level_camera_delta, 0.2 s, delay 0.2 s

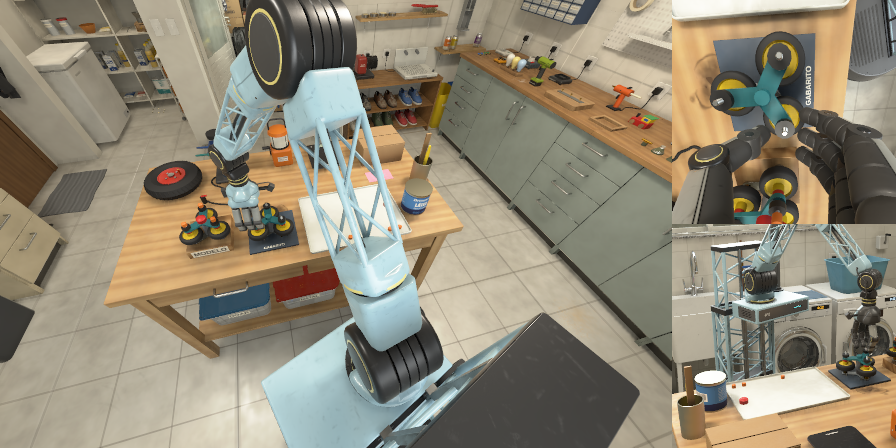R -301 704 626, 0 100 0, 14 0 -99, 36, tips 0 -30 176, 30 28 178, 0 29 178, -30 28 178. Camera 1711, 0 76 65, 100 0 0

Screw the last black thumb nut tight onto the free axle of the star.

R500511500500438501501t500500500i500500500m500500500r500500500
